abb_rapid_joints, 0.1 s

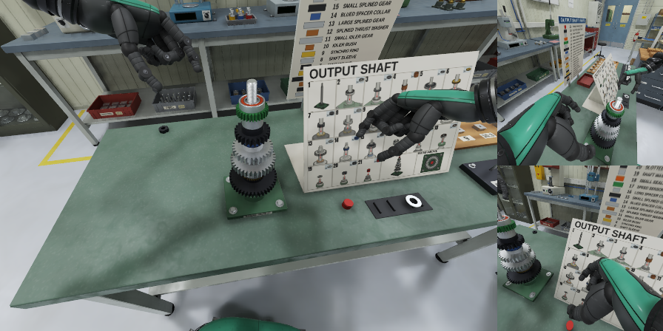R joints 94 82 -72 120 -76 53 -152, 488 -191 184, -15 48 -87, 95 31 0, 33, tips 15 14 125, 15 80 125, 6 44 75, -10 40 66, -22 39 60. L joints 87 63 -44 102 114 -77 24, 500 167 301, -31 -53 -79, -87 50 1, 47, tips 15 -4 124, 15 -89 125, 7 -44 75, -10 -40 66, -22 -39 59. Torso joints 156. Base. Camera 192 10 432, 66 9 -75, 11 -99 -3
T_ROB_R: MoveAbsJ [93.7,81.9,-71.7,120.4,-75.6,52.6,-152.4], vmax, fine, tool0;
T_ROB_R: g_MoveTo 32.9;
T_ROB_R: Set_thumb [15.4,13.8,124.5];
T_ROB_R: Set_index [15.4,79.7,125.3];
T_ROB_R: Set_middle [6.1,43.7,74.7];
T_ROB_R: Set_ring [-9.7,40.1,66.2];
T_ROB_R: Set_little [-21.7,39.3,59.6];
T_ROB_L: MoveAbsJ [86.5,63.1,-44.2,102.4,114.5,-76.9,23.6], vmax, fine, tool0;
T_ROB_L: g_MoveTo 47.0;
T_ROB_L: Set_thumb [15.3,-4.2,124.4];
T_ROB_L: Set_index [15.4,-88.5,125.3];
T_ROB_L: Set_middle [6.5,-43.9,74.6];
T_ROB_L: Set_ring [-10.0,-40.1,65.9];
T_ROB_L: Set_little [-21.7,-39.0,59.3];
Set_torso [155.6];
Set_base [0.0,0.0,0.0];

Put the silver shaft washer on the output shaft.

T_ROB_R: MoveAbsJ [90.6,88.7,-72.6,120.9,-76.7,50.2,-155.5], vmax, fine, tool0;
T_ROB_R: g_MoveTo 31.9;
T_ROB_R: Set_thumb [15.3,14.8,124.5];
T_ROB_R: Set_index [15.4,78.6,125.3];
T_ROB_R: Set_middle [6.2,43.7,75.0];
T_ROB_R: Set_ring [-9.8,40.1,66.5];
T_ROB_R: Set_little [-21.5,39.3,59.6];
T_ROB_L: MoveAbsJ [86.6,63.1,-44.2,102.4,114.4,-76.9,23.6], vmax, fine, tool0;
T_ROB_L: g_MoveTo 46.6;
T_ROB_L: Set_thumb [15.3,-4.3,124.4];
T_ROB_L: Set_index [15.5,-88.7,125.3];
T_ROB_L: Set_middle [6.5,-43.9,74.7];
T_ROB_L: Set_ring [-10.2,-40.4,65.7];
T_ROB_L: Set_little [-21.2,-39.4,59.1];
Set_base [0.0,0.1,0.0];
